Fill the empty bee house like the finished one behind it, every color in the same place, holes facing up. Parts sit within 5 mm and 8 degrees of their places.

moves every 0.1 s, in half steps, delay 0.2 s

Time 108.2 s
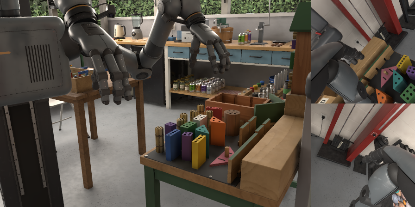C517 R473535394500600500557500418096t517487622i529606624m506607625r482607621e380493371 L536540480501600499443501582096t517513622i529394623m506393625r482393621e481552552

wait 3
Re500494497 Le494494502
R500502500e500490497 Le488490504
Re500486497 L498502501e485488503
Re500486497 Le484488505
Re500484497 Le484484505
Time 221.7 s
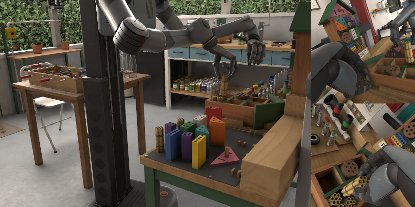C517 R568564548502600500599498488022t516526624i525564625m506564625r487541562e478517486 L609556592473585454481543588010t517466623i525440624m506440625r486440621e538534668

R496516501
R496514501 L501500502
R498512501
R500512500
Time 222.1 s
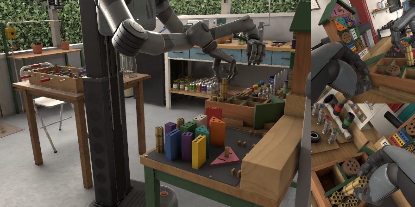C517 R567568548502600500599498488022t516526624i525564625m506564625r487541562e477518486 L609556592473584454481543588010t517466623i525440624m506440625r486440621e538534668

R500512500
R499508498
hold
hold
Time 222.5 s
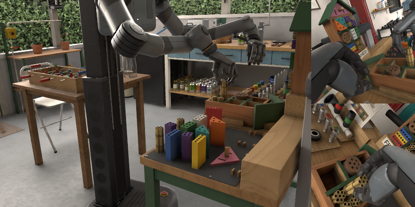C517 R567570547502600500599498488022t516526624i525564625m506564625r487541562e477519487 L609556592473585454481543588010t517466623i525440624m506440625r486440621e538534668

hold
R503514500
R503530500
R501540502
R500542500e499508508
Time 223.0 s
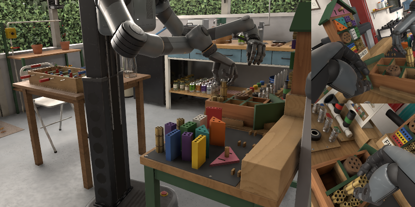C517 R568572547502600500599498488022t516526624i525564625m506564625r487541562e476520488 L609556592473585454481543588010t517466623i525440624m506440625r486440621e538534668

R500534500
R500520500
R498510501
hold
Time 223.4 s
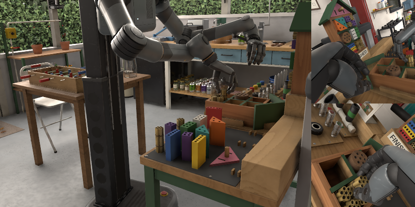C517 R568580547502600500599498488022t516526624i525564625m506564625r487541562e476522489 L609556592473585454481543588010t517466623i525440624m506440625r486440621e538533668

R500500500
hold
R500500500500502500500
R500500500500514500500
R500500500500524500500
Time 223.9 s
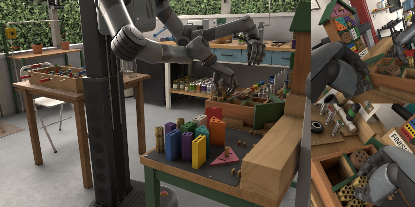C517 R568581548502600500599498487022t516526624i525564625m506564625r487541562e476522489 L609556592473585454481543588010t517466623i525440624m506440625r486440621e538533668

R500500500500518500500
hold
R500500500
hold
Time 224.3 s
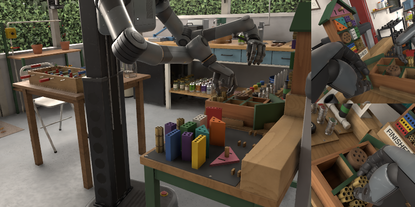C517 R568581548502600500597498476022t516526624i525564625m506564625r487541562e476525492 L609556592473585454481543588010t517466623i525440624m506440625r486440621e538533668

Rt500505499i500497499r500500499
Rt500502500i500499500m500499500
Rt500499500i500501500m500501500r500500501
Rt500499500i500501500m500501500r500500501
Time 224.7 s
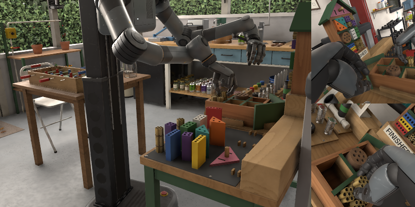C517 R568581548502600500597498476023t516525624i525564625m506565625r487541561e476525492 L609556592473585454481543588010t517466623i525440624m506440625r486440621e538533668

Rt500498500i500502500m500502500
Rt500497500i500503500m500503500
Rt500495500i500504500m500504500
hold
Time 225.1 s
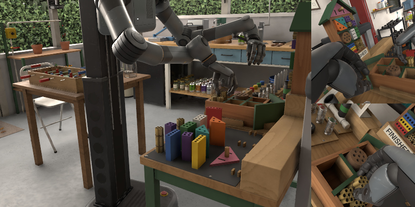C517 R568581548502600500597498476027t516524624i525567625m506567625r487541562e476525492 L609556592473585454481543588010t517466623i525440624m506440625r486440621e538533668

Rt500496500
hold
Rt501498500
R500498500
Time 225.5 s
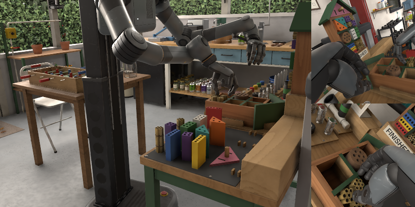C517 R568581548502600500597498476035t516519624i526570625m506570625r487541562e476525492 L609556592473585454481543588010t517466623i525440624m506440625r486440621e538533668

R499494498500498500500
R494478492500492500500t500502500i500503500m500501500r500500501
R490466483500484500500t500504500i500502500r500499502
R487474475500476500500r500499503
R483488470498468501500
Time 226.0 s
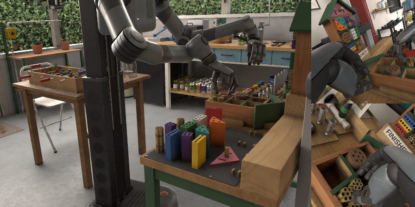C517 R567577546502600500598498482035t517520624i526571625m506571625r487541563e475522488 L609556592473584454481543588010t517466623i525440624m506440625r486440621e538533668

R482494469500464500500r500500502
R483498470500464500500e476452463
R485500473500464500500e484450467
R485502476500464500500
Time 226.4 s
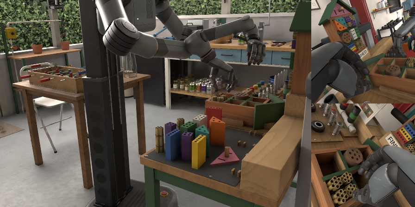C517 R563575539502600500600498508033t517522624i526572625m506571625r487540566e469512480 L609556592473584454481543588010t517466623i525440624m506440625r486440621e538533668

R485500476501464502500
R485500476501464502500
R488500477500464500500
R488502477500464500500
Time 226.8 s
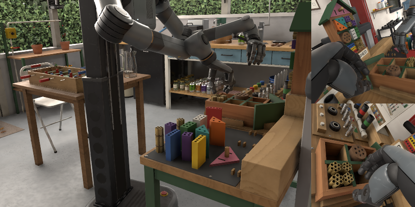C517 R560575535501600500595499531033t517522624i526572625m506571625r487540566e467502475 L609556592473584454481543588010t517466623i525440624m506440625r486440621e538533668

R487500475500464500500
R487500475500464500500
R487500475500464503500
R485500473500464503500
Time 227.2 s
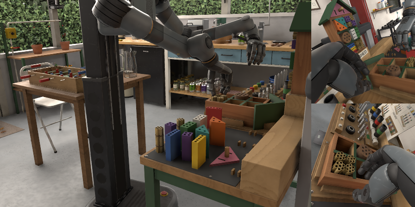C517 R557575529502600501581498559033t517522624i526572625m506571625r487540566e468490472 L609556592473585454481543588010t517466623i525440624m506440625r486440621e538533668

R485502473500464500500
R484504472500464500500
R484508472498464501500e511488502
R484514475500464503500e510508503
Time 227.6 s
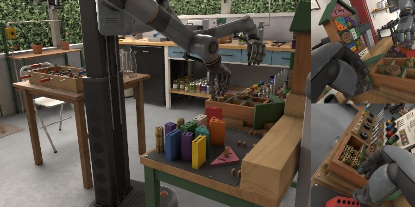C517 R555576524501600501565499576033t517522624i526572625m506571625r487540566e472481471 L609556592473585454481543588010t517466623i525440624m506440625r486440621e538533668

R487526482501470502500e511524505
R490536490501480502500e508526504
R496524495500490500500e508518504
R499508498500496500500e504506502
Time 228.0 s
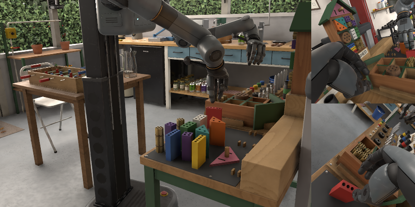C517 R552581518500600501544499590033t517522624i526572625m506571625r487540566e474484472 L609556592473585454481543588010t517466623i525440624m506440625r486440621e538534668

hold
hold
R499514498t500503500i500496499m500497499
R499528498498498501500
